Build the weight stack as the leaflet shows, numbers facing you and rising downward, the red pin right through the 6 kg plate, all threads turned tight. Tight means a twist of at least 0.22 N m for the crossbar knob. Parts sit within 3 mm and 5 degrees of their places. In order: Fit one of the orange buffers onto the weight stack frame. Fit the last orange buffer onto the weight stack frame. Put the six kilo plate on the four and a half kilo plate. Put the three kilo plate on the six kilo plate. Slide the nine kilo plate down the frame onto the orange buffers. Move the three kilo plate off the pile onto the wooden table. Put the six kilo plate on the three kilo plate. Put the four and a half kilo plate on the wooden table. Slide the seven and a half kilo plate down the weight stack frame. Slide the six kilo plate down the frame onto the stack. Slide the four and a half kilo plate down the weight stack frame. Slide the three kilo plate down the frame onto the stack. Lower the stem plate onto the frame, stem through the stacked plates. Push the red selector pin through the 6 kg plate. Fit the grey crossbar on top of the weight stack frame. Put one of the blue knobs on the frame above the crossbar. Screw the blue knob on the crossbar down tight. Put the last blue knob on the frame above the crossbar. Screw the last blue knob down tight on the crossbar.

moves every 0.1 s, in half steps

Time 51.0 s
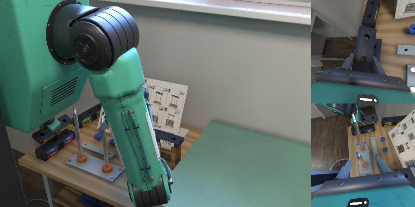C529 R451673517444576532549500587076e494650409 L381708569494578562577543453056e313637482

L525486556504502501500
L530486566e539508553
L534484577502502501500e545506562
L538484586e551506567
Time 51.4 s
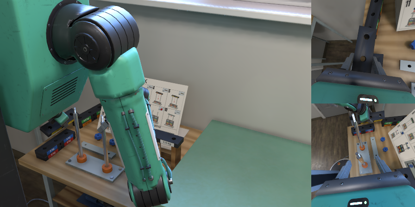C529 R451673517444576532549500587076e494650408 L387708584494578562576544452056e321639493

L540486586503504499500e555504565
L540484586e558500564
L542486584503506499500
L544490581503506499500
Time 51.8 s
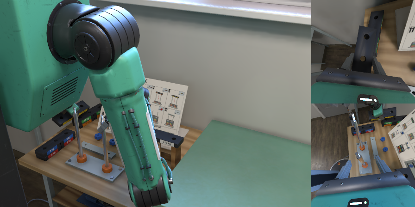C529 R451674517444576532549500587076e494650408 L396708604496578562575544450056e333639507

L542496573503506499500
L539498560503506499500
L531498543501506498500
L526496530498504496500
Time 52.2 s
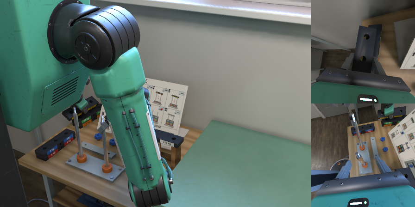C529 R451674517444576532549500587076e494650408 L403710619499578562573543447056e345637517

L519498518492502490500
L518498510489500480500
L518500505484500474500
L520500506482500470500
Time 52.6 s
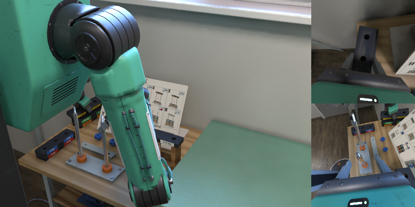C529 R451674517444576532549500587076e494650408 L408713622510583554577528442056e349635522

R501498496 L519500508480500469500
L519500508480500472500
L514500505486500478500
L509502501491498484500
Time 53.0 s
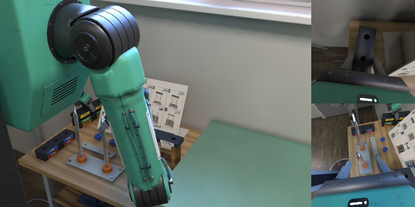C529 R451674517444576532549500587076e494650408 L411715625528586542580504440056e352632527

L505504496
L503504495
L499498494
hold
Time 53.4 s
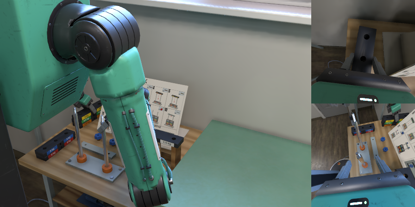C529 R451673516444576532549500587076e494650408 L412718625530586541580500440056e355632528

hold
hold
L499500497500500500518
hold
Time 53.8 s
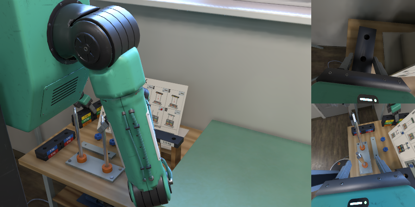C529 R451673516444576532549500587076e494650408 L412718626530586541580500440062e355631528

hold
hold
L501496496
L501470496
